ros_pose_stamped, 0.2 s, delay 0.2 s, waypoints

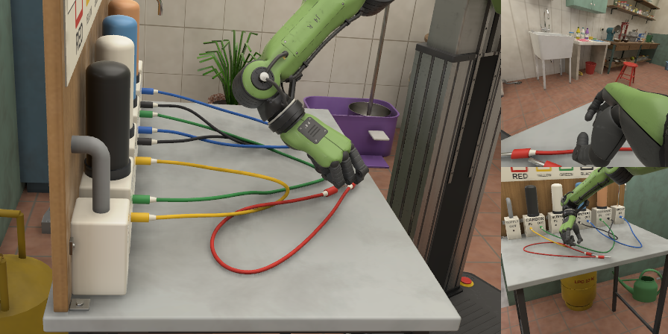R 120 -612 837, 3 49 -87, 98 14 12, 12, tips 17 28 106, 18 66 108, 6 43 75, -10 40 66. Base. Camera 838 -1383 1317, -71 57 -41, 59 80 9
pose: {position: {x: 0.1202, y: -0.6123, z: 0.8370}, orientation: {x: -0.622, y: -0.741, z: -0.204, w: 0.150}}
gripper: {position: 0.0121}
thumb: {thumb_x: 0.0175, thumb_y: 0.0277, thumb_z: 0.1061}
index: {index_x: 0.0178, index_y: 0.0662, index_z: 0.1081}
middle: {middle_x: 0.0065, middle_y: 0.0434, middle_z: 0.0746}
ring: {ring_x: -0.0098, ring_y: 0.0405, ring_z: 0.0657}
base: {forward: 0.0000, left: 0.0000, turn_left: 0.000}

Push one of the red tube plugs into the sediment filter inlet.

pose: {position: {x: 0.0646, y: -0.6161, z: 0.8095}, orientation: {x: -0.627, y: -0.752, z: -0.135, w: 0.151}}
gripper: {position: 0.0132}
thumb: {thumb_x: 0.0174, thumb_y: 0.0277, thumb_z: 0.1060}
index: {index_x: 0.0178, index_y: 0.0661, index_z: 0.1081}
middle: {middle_x: 0.0065, middle_y: 0.0434, middle_z: 0.0747}
ring: {ring_x: -0.0098, ring_y: 0.0404, ring_z: 0.0654}
